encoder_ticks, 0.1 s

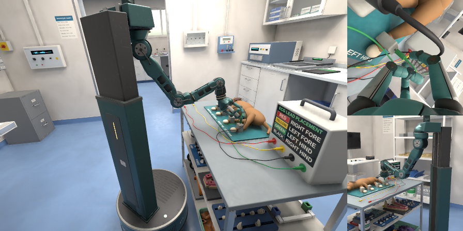R joints 49 25 91 -13 -104 43, 340 -476 100, -10 -83 -55, -7 -54 84, 29, tips 0 29 107, 17 10 153, -17 10 152. Torso joints 622. Base. Camera -553 -673 518, 72 55 -42, 59 -81 -5
2608,2332,3086,1903,861,2539,29,0,29,107,17,10,153,-17,10,152,622,0,0,2048

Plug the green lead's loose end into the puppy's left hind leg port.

2609,2332,3084,1903,862,2539,24,0,29,107,11,6,152,-11,6,152,622,0,0,2048
